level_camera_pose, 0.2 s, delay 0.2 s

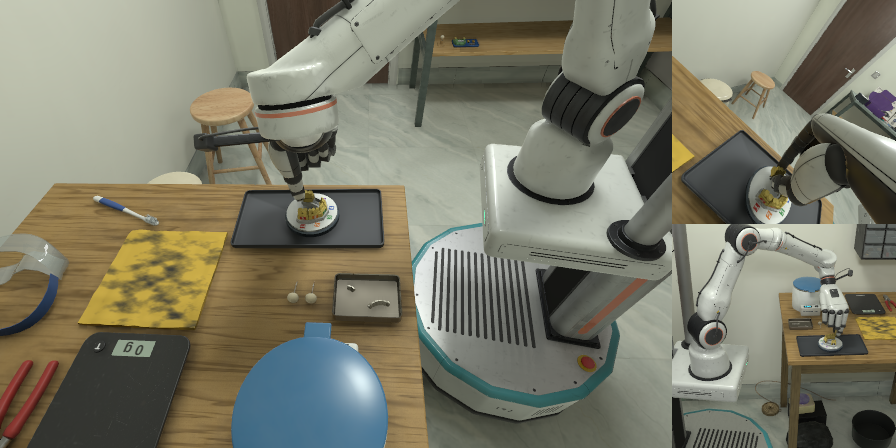R -93 443 482, -1 100 4, -11 -4 99, 0, tips 21 51 177, 22 83 178, 9 63 97, -14 58 85, -31 57 77. Base. Camera 528, -4 76 65, 100 5 0
R477611370499600504489496599000t500500500i500500500m500500500r500500500l500500500 B500500500

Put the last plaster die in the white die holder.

R481612371502600504534496594000t501504499i501496499
